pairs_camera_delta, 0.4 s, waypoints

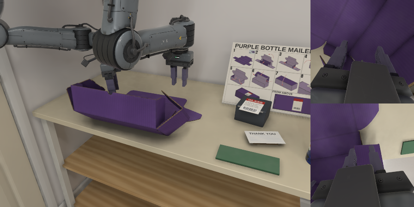R 95 -85 945, 4 88 47, 91 16 -37, 32. L -169 -54 982, 13 91 39, 3 39 -92, 68. Base. Camera 567, -3 -88 -47

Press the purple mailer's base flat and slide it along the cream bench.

R: position x=+0 y=+0 z=+0 | L: position x=+0 y=+35 z=-28 rotation rx=+4.2 ry=+12.9 rz=+10.7 | base forward=+0 left=+0 turn_left=+0.0
